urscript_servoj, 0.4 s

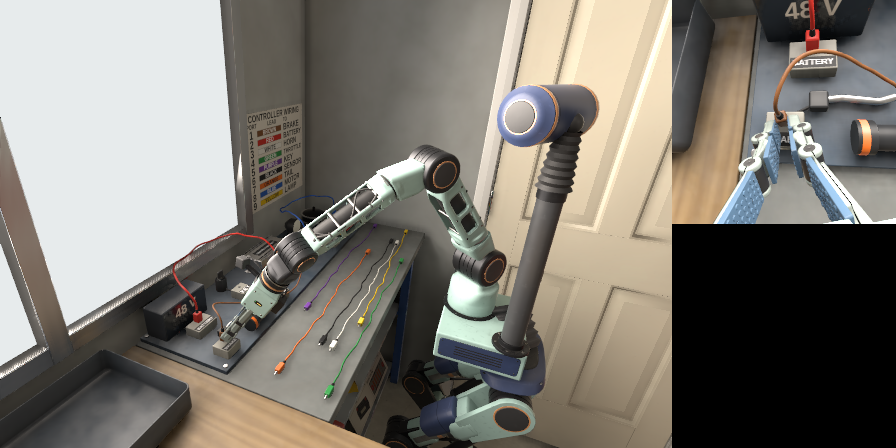R joints -52 32 -5 90 -31 31 56, 543 438 72, 56 16 -81, 26 -97 -1, 12. Torso joints 230. Base. Camera 47 1017 678, 35 -85 -40, -92 -39 3
servoj([-0.9020, 0.5518, -0.0921, 1.5777, -0.5453, 0.5403, 0.9795])
rq_move(233)
set_torso([0.230])
set_base([0.000, 0.000, 0.0000])

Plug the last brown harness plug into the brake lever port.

servoj([-0.8872, 0.5557, -0.0769, 1.5700, -0.5281, 0.5543, 0.9571])
rq_move(255)
